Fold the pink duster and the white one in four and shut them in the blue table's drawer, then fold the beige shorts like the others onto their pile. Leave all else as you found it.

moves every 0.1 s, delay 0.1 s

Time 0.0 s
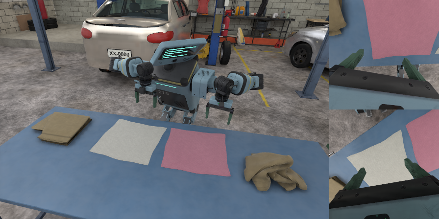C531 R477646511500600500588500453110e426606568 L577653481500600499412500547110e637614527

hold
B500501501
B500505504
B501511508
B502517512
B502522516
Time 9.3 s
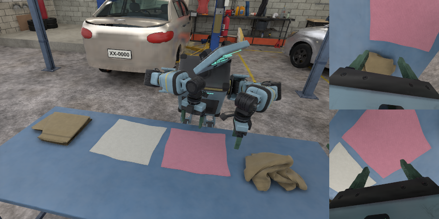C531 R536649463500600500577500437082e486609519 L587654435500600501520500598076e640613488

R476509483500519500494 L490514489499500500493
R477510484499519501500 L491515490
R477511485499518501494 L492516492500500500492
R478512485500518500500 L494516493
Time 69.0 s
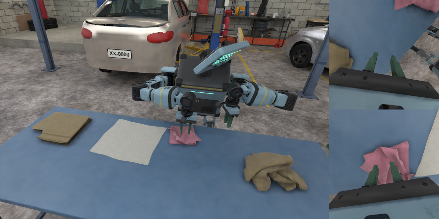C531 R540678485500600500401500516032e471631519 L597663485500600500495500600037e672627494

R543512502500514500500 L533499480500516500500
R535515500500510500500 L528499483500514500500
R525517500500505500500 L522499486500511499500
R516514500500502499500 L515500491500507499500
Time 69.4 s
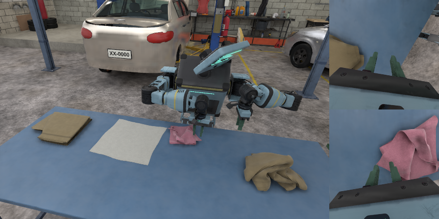C531 R556684487499600500405499531029e483633514 L610663479500600501516499599037e681631499

R509510500500501499500 L509500494500505500500
R504506499 L504500497
R501505500
R500506500
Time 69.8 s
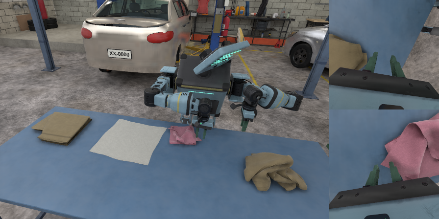C531 R558688487500600500405500532029e485635513 L613663477500600501520499598037e683631500

R500508500
R500509500
R500509500
R500507500
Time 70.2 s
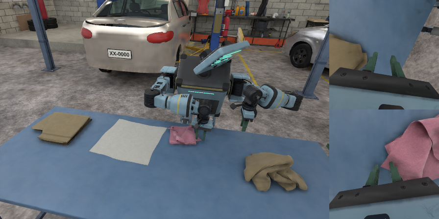C531 R558691487500600500405500532029e485637513 L613663477500600501520499598037e682631500

R500505500
hold
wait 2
R498503501500500500496e498497501
R496503502500500500492
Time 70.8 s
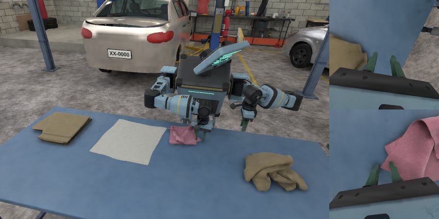C531 R558692487500600500405500532029e485636513 L613663477500600501520499598037e682631500

R496503502
R497503501500500499496
R497503501
R497503501500500500496
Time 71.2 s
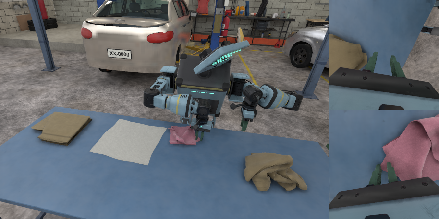C531 R557692487500600500405500532017e484636513 L613663477500600501520499598037e682631500

R497503501
R497503501501500500487
R497503501
R499503501500500499500
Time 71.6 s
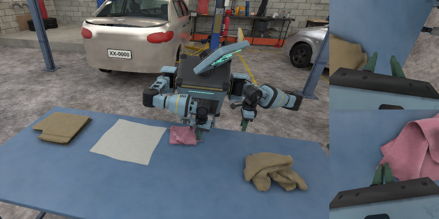C531 R555692487499600500405499532000e483636514 L613663477500600501520499598037e682631500

hold
hold
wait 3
R500500500
R500497500
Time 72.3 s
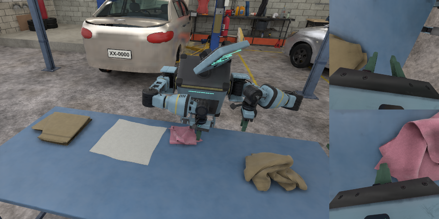C531 R555691487500600500405500532000e483636514 L613663477500600501520499598037e682631500

R500495500
R501494500500500500514
R503495499
R504497499500500500527
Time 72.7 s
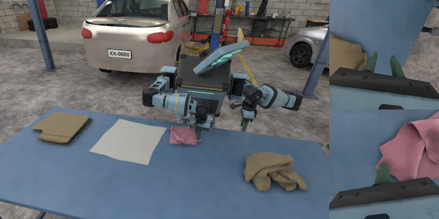C531 R556689487500600500405500532012e483635514 L613663477500600501520499598037e682631500

R504499498
R504500498
R503502499
R501504500
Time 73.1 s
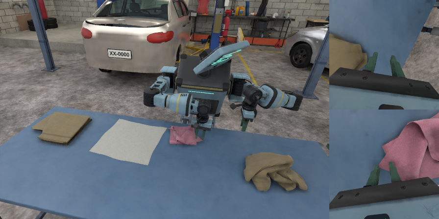C531 R558689487500600500405500532027e485635513 L613663477500600501520499598037e682631500

R500505500
R500506500
R500506500
R500505500
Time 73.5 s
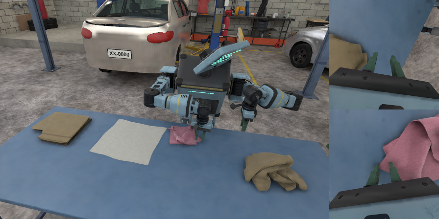C531 R558691487500600500405500532027e485636513 L613663477500600501520499598037e682631500

hold
hold
R499504501501500500496
R499504501501500500493
R499504501
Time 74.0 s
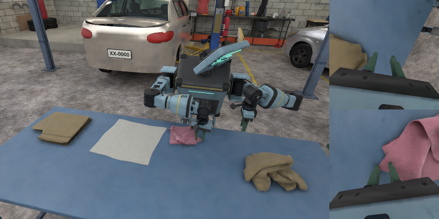C531 R557692487499600500405499532020e485636513 L613663477500600501520499598037e682631500

R499504500500500500496
R498504501
R498504501500500499497
hold
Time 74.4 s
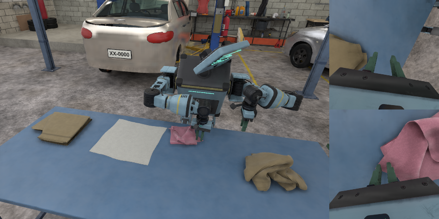C531 R557692487499600500405499532014e484636513 L613663477500600501520499598037e682631500

R498504500
hold
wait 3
R499501500
R499497500
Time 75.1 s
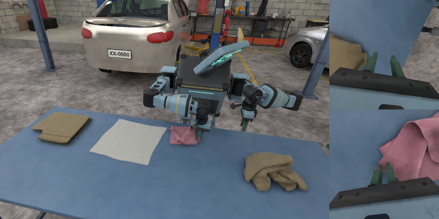C531 R556691487499600500405499532013e484636513 L613663477500600501520499598037e682631500

R500494500
R500493500500500500511
R501495500500500502500
R502498500501500504518
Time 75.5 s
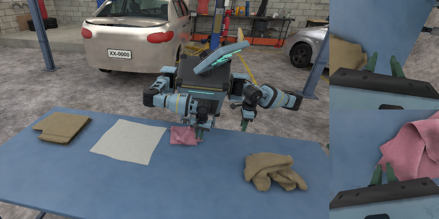C531 R556689487499600500405499532023e484635513 L613663477500600501520499598037e682631500

R503499501502500505500
R503500501502500505500
R502501500
R500503500500500501500
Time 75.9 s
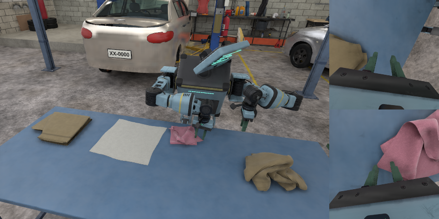C531 R557689487492600502405492532034e489634512 L613663477500600501520499598037e682631500

R499506500
R500507500
R500506500
R500504500
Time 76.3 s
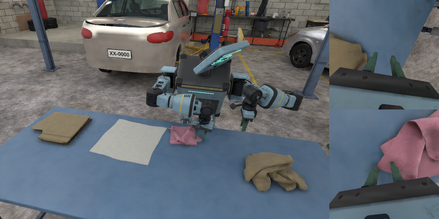C531 R557691487492600502406491532034e489635512 L613663477500600501520499598037e682631500

R500503500
hold
hold
R499503500500500501496
R499503500500500501490
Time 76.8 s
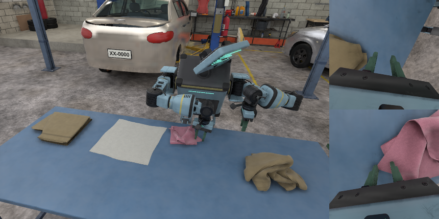C531 R557691487492600502406492532032e489635512 L613663477500600501520499598037e682631500

R498503501500500501496
R498502501500500500490
R498502501501500500497
R498502500501500500497
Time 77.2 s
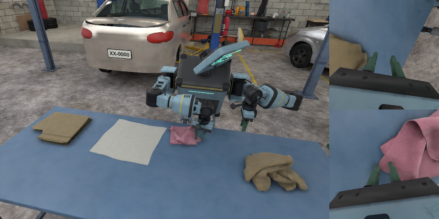C531 R557692488492600501406492532016e488635512 L613663477500600501520499598037e682631500

R498502500
R498502500500500501497
R498502501
R498502501
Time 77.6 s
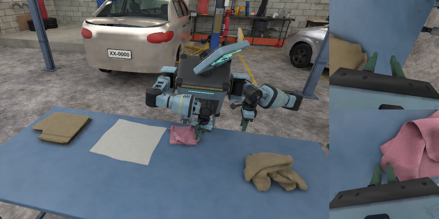C531 R556692488491600502406491532015e488635512 L613663477500600501520499598037e682631500

R498502500
hold
hold
R498502500500500500493
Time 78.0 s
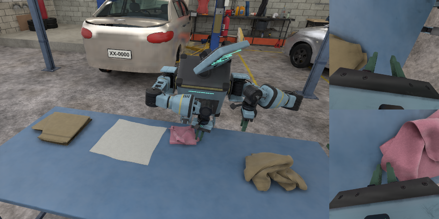C531 R556692488491600502406491532015e487635512 L613663477500600501520499598037e682631500

R498502500500500500493
R499502500500500500495
hold
hold
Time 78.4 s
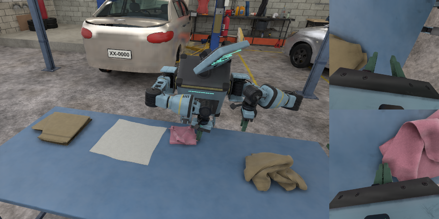C531 R556692488492600502406492532000e487635512 L613663477500600501520499598037e682631500

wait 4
R500501500500500499500
R501501500499500497500
R503501499499500496500
R505501498499500495500
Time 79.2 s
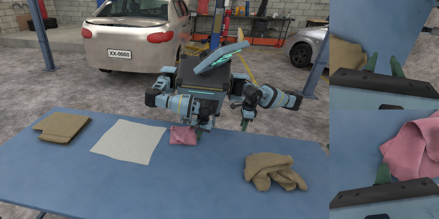C531 R556692488494600501405494532000e486636513 L613663477500600501520499598037e682631500

R508501498498500494500
R509501498498500495500
R510501498499500496500
R514501497
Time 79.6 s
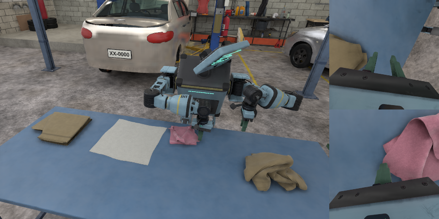C531 R559692487501600499405501532000e485637513 L613663477500600501520499598037e682631500

R517501496
R518501496
R516501497
R512501498
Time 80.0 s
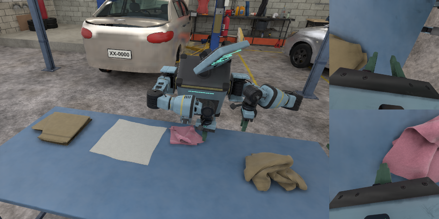C531 R565692486503600499405503532000e490637511 L613663477500600501520499598037e682631500

R508501499
R504498499
R501494500500500501500
R498490500501500502500
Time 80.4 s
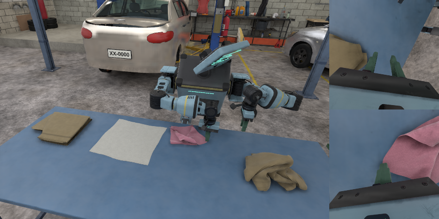C531 R569691486503600499405503532000e494637511 L613663477500600501520499598037e682631500

R496488501501500502528
R493491502
R490494502500500501540
R491497502500500501527
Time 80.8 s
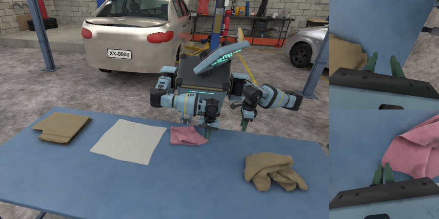C531 R567687486500600500405500532022e493634511 L613663477500600501520499598037e682631500

R493499502
R495500501
hold
hold
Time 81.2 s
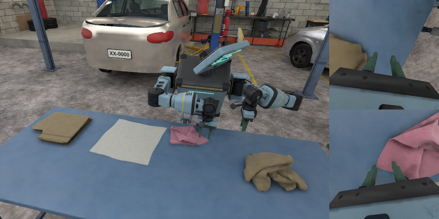C531 R564687487500600500405500532042e491634512 L613663477500600501520499598037e682631500

hold
R498496501500499500500 L498500500500499500500
R493491501500497500506 L495501500500498500500
R486483500500494500500 L490502500499496500500
R480479500500492500504 L486502501500494500504
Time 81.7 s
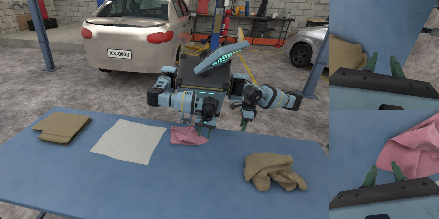C531 R563685487500600500405500530046e490633512 L612663477500600501519499598037e682631500

R473481501500488499500 L481503502500492500500e484494492
R468487502500485500500 L477504502500490499503
R464492502500483500500 L474503502500489500500
R462494501501482500500e470499515 L474504502500489500503
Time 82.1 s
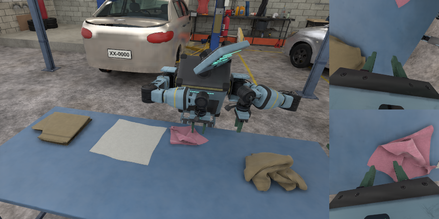C531 R550677487500600499400500510050e477630516 L602665477501600500505500600043e673629495

R461496501501482500500e470498517 L474505502500489500500
R461496502500482500500 L473504503500489500503
R461496502500482500500 L473504503500489500500
R461497502500482500500 L473506503500489500500
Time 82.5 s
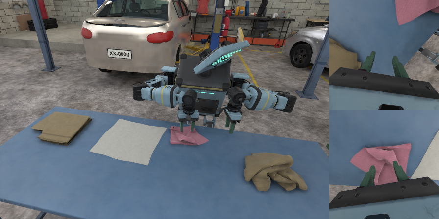C531 R535675486500600500401500486050e467630522 L592666478500600501490499600049e666628491

R462497501500482500500 L472506503499489500500
R463498501500482500500 L471505504499490500500
R465498501500482500500 L469505505500490500500
R467498501500482500500 L468505505500490500503e470497495
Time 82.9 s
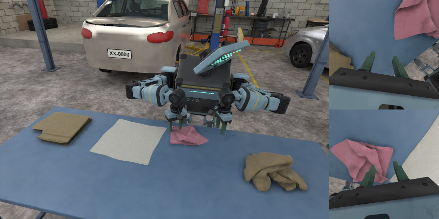C531 R516674486500600500410500457050e453632531 L578669479501600500473500596049e652628486

R470499501500482500500 L466505505500490501500e468497496
R472499501500482500500 L465504506500490501500e468498497
R475500501500482500500 L465505507500489500500e468497499
R478500501500482500500 L465506506500489500500
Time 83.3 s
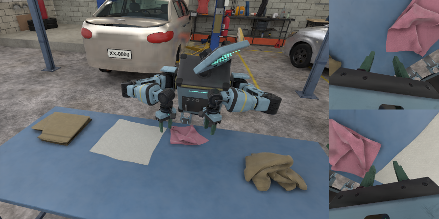C531 R503673486500600500425500434050e447633538 L563671480500600501458499591052e638627484

R481501501500482500500 L466507506500490500500
R483500500500482500503 L468506506499490500500
R485502500500482500500 L470508506499490500500
R486503500500482500503 L472509506500490501500
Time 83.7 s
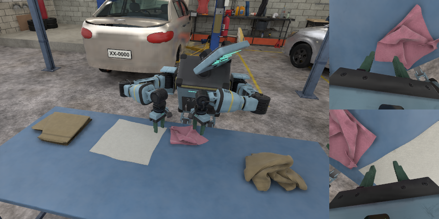C531 R496673485500600500443500418051e444635540 L550673482501600500446500584052e627627484

R488503500500482500500 L476510505500490501500
R490503500500483500500e496500506 L480511504500491500500
R493503500500486500500e497498505 L486514503500494500500
R495503500499488500500 L490515503
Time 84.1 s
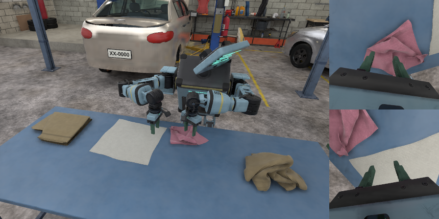C531 R490675485500600500469500405054e442635544 L539678484500600501433500574052e615630485

R497503500500492500500 L494512502
R498502500500495500500 L497509501
L499505500
L500504500
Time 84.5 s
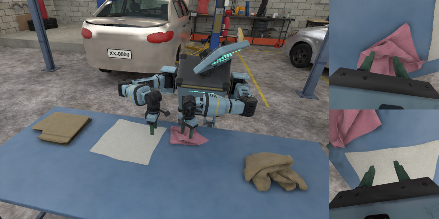C531 R489675485500600500480500402054e441636544 L536683484500600501432500574052e613632485

L500506500
L500509500
L500510500
L501511500
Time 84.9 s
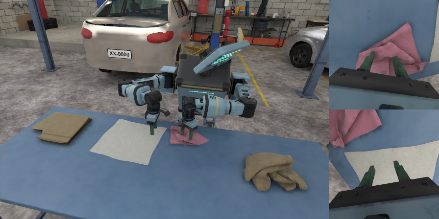C531 R489675485500600500480500402054e441636544 L536686484500600500432500574052e613633485

L501510500
L500510500
L500507500e499499500
L500505500e500498500
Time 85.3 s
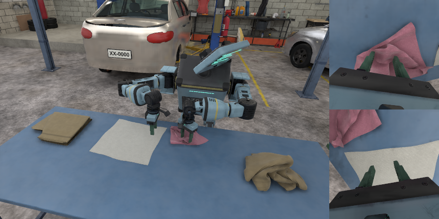C531 R489675485500600500480500402054e441636544 L536691484500600501432500574052e614636485

hold
hold
hold
L500501500500500500495
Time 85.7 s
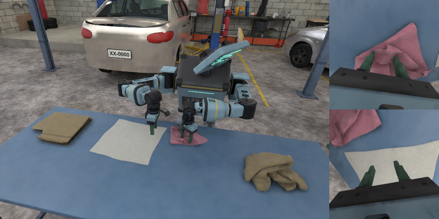C531 R489675485500600500480500402054e441636544 L536691484500600500432500574052e614635485

hold
hold
hold
L500501500500500500497
hold
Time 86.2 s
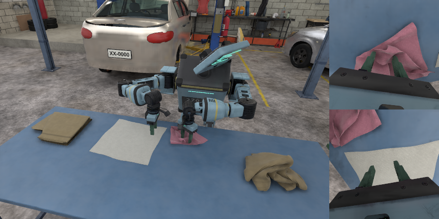C531 R489675485500600500480500402054e441636544 L536691484500600500432500574047e614635485

L500501500500500500496
hold
L500501500500500500497
hold
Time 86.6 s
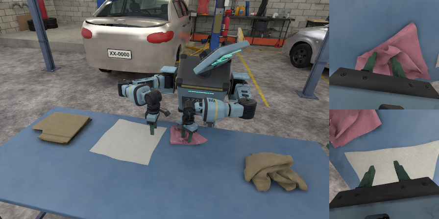C531 R489675485500600500480500402054e441636544 L537691484500600500432500574041e614635485

L499501500501500500495
hold
L500501500
hold
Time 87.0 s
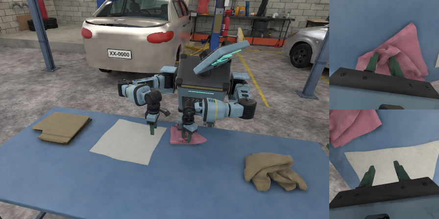C531 R489675485500600500480500402054e441636544 L536691484500600501432500574033e613635485

L500501500500500500497
hold
hold
hold
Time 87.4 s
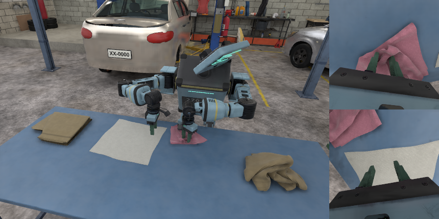C531 R489675485500600500480500402054e441636544 L536691484500600500432500574031e613635485

L500501500500500501496
hold
hold
hold
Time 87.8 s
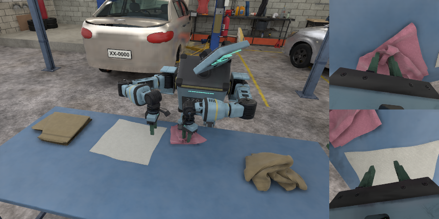C531 R489675485500600500480500402054e441636544 L536691484500600500432500574027e614635485

L500501501500500500496
hold
L500501500
hold
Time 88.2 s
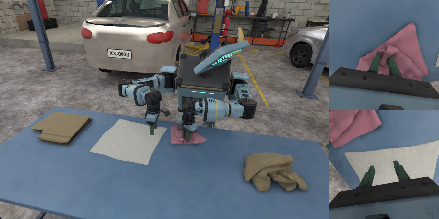C531 R489675485500600500480500402054e441636544 L536691484500600500432500574023e614635485

L500501500500500500496
hold
hold
hold
L500501500500500500496
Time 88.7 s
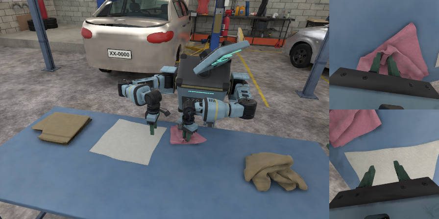C531 R489675485500600500480500402054e441636544 L536691484500600500432500574020e614635485

hold
hold
hold
L500501500501500500496
hold
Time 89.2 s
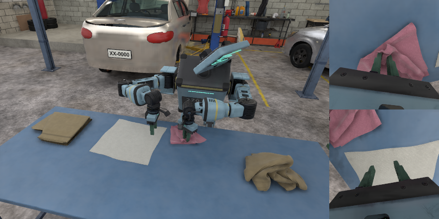C531 R489675485500600500480500402054e441636544 L536691484500600500432500574013e614635485

hold
hold
L500501500500500500493
L500501500500500500493
L500501499500500500495
